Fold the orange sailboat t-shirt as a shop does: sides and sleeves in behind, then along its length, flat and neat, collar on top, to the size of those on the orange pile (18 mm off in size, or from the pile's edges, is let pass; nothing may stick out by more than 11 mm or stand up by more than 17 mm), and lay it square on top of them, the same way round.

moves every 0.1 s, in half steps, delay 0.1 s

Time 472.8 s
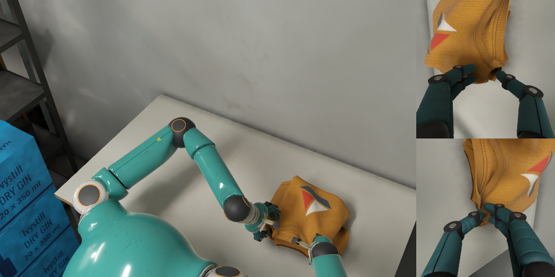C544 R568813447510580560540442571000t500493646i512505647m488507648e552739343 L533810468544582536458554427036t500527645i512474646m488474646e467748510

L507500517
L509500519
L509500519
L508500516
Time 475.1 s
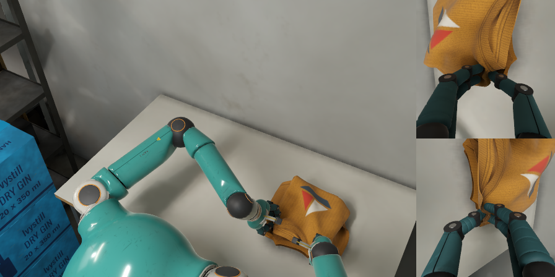C544 R567813447510580560540442571000t500493646i512505647m488507648e552739343 L535812471544582536459554427008t500512645i512489647m488485646e467749511

Lt500495500i500505500m500504500
L500502497t500495500i500506500m500504501
Lt500494499i500507499m500504500
Lt500494499i500508499m500505500
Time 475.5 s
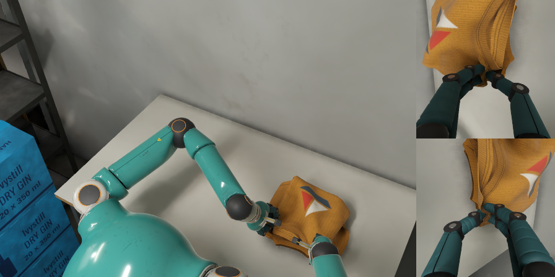C544 R568813447510580560540442571000t500493646i512505647m488507648e552739343 L534813471544582536459554427001t500508646i512492648m488489647e467750510

Lt500498499i500504498m500506499
Lm500506500
Lm500506500
Lm500507499
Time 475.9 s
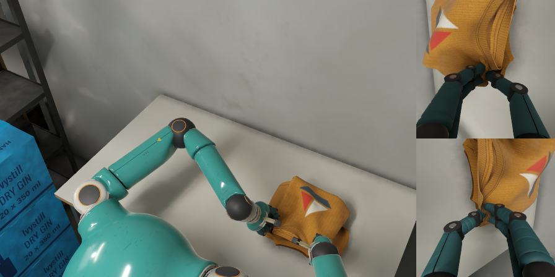C544 R567813447510580560540442571000t500493646i512505647m488507648e552739343 L534813471544582536459554427000t500508647i512492648m488492647e467750510

Lt500496498m500503498
Lt500485493i500512495m500511495
Lt500474486i500520490m500519490
Lt500468479i500526485m500525485
Lm500524486
Lt500470480
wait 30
R502494501 L500494500
R500486503 L500486500
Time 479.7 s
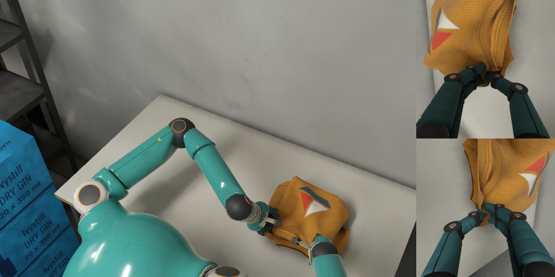C544 R568812447510580560540442571000t500493646i512505647m488507648e552739343 L534812471544582536459554427000t500507646i512493647m488495647e467749510

R502478504499502502500 L502476501
R503470507 L503470502
R505462511496500502500 L503464502i500525486
R506458512495500504500 L505458503
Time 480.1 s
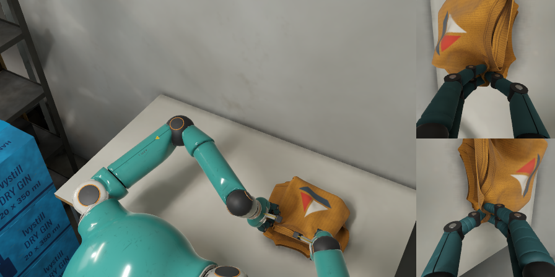C544 R568806448509581558541443572000t500493646i512505647m488507648e552739343 L535806471544582536459554427000t500507646i512493647m488495647e466746510

R508452516496500502500 L507452507
R511448520496500502500 L508448513
R513446526 L509446519499502502500
R515446530497500500500 L513446524
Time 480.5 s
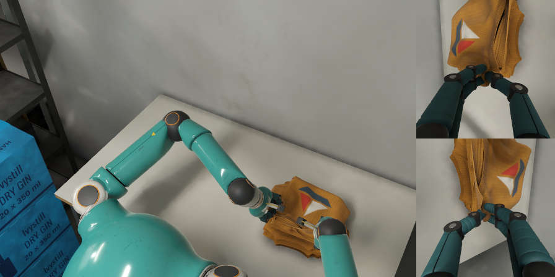C544 R570797451508582556542446573000t500493646i512505647m488507648e555740345 L536797473544582536459554427000t500507646i512493647m488495647e464742511

R519448533497500500500 L515446528497500500500
R519448533499500502500 L514448529496498502500
R516448533498500503500 L512448528
R512448531 L509448529497500500500
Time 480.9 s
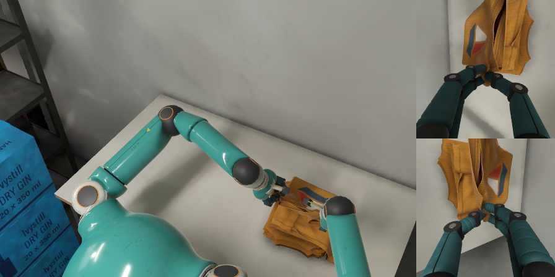C544 R574784459506584554542448574000t500493646i512505647m488507648e564745354 L540784479543584534458552425000t500507646i512493647m488495647e460737512

R510446527497500500500 L507446525
R507450522 L505450521
R502468511 L502468511500500500500
R500490503
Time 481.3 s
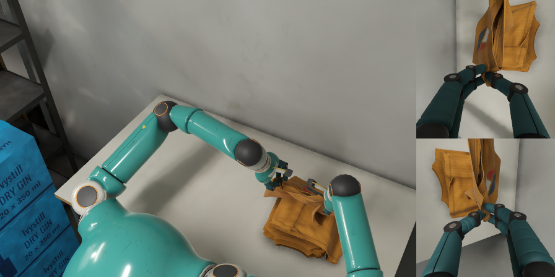C544 R575774464506584553543450575000t500493646i512505647m488507648e569748361 L541774484543584533458551425000t500507646i512493647m488495647e458734512

hold
hold
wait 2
L500500500
hold
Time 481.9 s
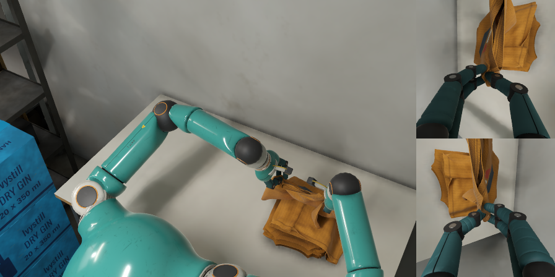C544 R575774464506584553543449575000t500493646i512505647m488507648e569748362 L541774484543584532457551425000t500507646i512493647m488495647e458734512

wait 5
R500492503 L500492503
R503482507 L501484506
R502472511 L500474510
R502466511 L501466513
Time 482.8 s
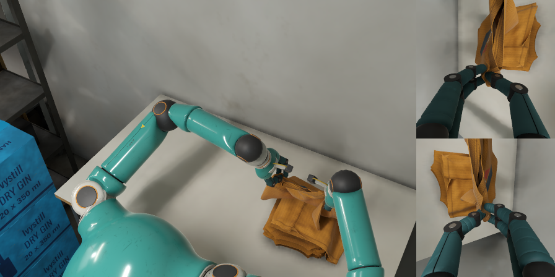C544 R576771465506584553543449575000t500493646i512505647m488507648e570749363 L541771484543584532457550425000t500507646i512493647m488495647e458733512

R500458514500500503500e513500534 L501456516498502499500
R498450516e514500539 L498448516
R496446517e514498546 L496446517
R493446517e513498548 L493446517
